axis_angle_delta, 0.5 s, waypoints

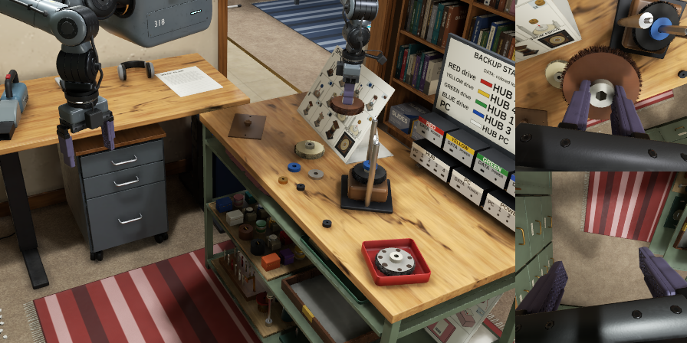R 299 -463 394, 0 0 -100, 0 100 0, 94. L 423 388 284, 0 0 -100, 56 -83 0, 29. Base. Camera 1340 -1090 1099, -55 64 -54, 74 67 3

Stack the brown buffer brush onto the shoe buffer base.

right position: 0.0 0.0 0.0; rotation: 0.95 -0.28 -0.10 0.1
left position: 12.8 -4.1 1.0; rotation: 0.25 -0.11 0.96 1.0; gripper: 0.0
base: 0.0 0.0 0.0
